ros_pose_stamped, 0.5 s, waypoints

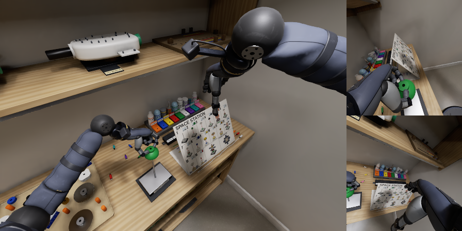R 493 -129 527, 0 0 -100, 100 0 0, 96, tips 15 -12 123, 21 106 124, 4 106 125, -13 107 122, -28 104 102. L 496 75 271, -27 -32 -91, -74 67 -1, 13, tips 18 -27 107, 18 -66 108, 6 -44 66, -10 -42 59, -21 -40 53. Base. Head -2 41. Camera 135 -3 775, 76 -3 -65, -3 -100 0
right_pose: {position: {x: 0.4927, y: -0.1292, z: 0.5275}, orientation: {x: -0.707, y: -0.707, z: 0.000, w: 0.000}}
right_gripper: {position: 0.0960}
right_thumb: {thumb_x: 0.0149, thumb_y: -0.0120, thumb_z: 0.1231}
right_index: {index_x: 0.0211, index_y: 0.1056, index_z: 0.1242}
right_middle: {middle_x: 0.0039, middle_y: 0.1063, middle_z: 0.1253}
right_ring: {ring_x: -0.0125, ring_y: 0.1067, ring_z: 0.1216}
right_little: {little_x: -0.0281, little_y: 0.1043, little_z: 0.1022}
left_pose: {position: {x: 0.4963, y: 0.0755, z: 0.2712}, orientation: {x: 0.396, y: -0.893, z: 0.094, w: 0.195}}
left_gripper: {position: 0.0131}
left_thumb: {thumb_x: 0.0182, thumb_y: -0.0269, thumb_z: 0.1067}
left_index: {index_x: 0.0178, index_y: -0.0656, index_z: 0.1083}
left_middle: {middle_x: 0.0062, middle_y: -0.0443, middle_z: 0.0665}
left_ring: {ring_x: -0.0098, ring_y: -0.0417, ring_z: 0.0585}
left_little: {little_x: -0.0212, little_y: -0.0404, little_z: 0.0531}
base: {forward: 0.0000, left: 0.0000, turn_left: 0.000}
head: {pan: -0.034, tilt: 0.710}

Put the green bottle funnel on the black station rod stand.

right_pose: {position: {x: 0.4926, y: -0.1291, z: 0.5275}, orientation: {x: -0.707, y: -0.707, z: 0.000, w: 0.000}}
left_pose: {position: {x: 0.4958, y: 0.0763, z: 0.2610}, orientation: {x: 0.396, y: -0.893, z: 0.094, w: 0.195}}
left_gripper: {position: 0.0000}
left_thumb: {thumb_x: 0.0180, thumb_y: -0.0288, thumb_z: 0.1057}
left_index: {index_x: 0.0184, index_y: -0.0615, index_z: 0.1069}
left_middle: {middle_x: 0.0062, middle_y: -0.0442, middle_z: 0.0658}
left_ring: {ring_x: -0.0100, ring_y: -0.0421, ring_z: 0.0577}
left_little: {little_x: -0.0208, little_y: -0.0404, little_z: 0.0532}
base: {forward: 0.0002, left: 0.0000, turn_left: 0.000}
